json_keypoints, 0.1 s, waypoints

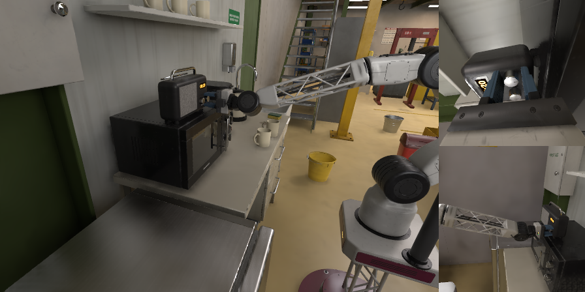R 824 110 334, 100 0 0, 0 0 -100, 35. Camera 397 1041 575, 34 -85 -41, -93 -38 2
{"arm": {"points": [704.4, 110.3, 334.7, 824.5, 110.2, 361.7, 824.3, 110.5, 306.9]}}

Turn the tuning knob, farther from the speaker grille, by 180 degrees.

{"arm": {"points": [702.3, 110.9, 335.0, 822.3, 111.2, 362.5, 822.3, 110.7, 307.7]}}
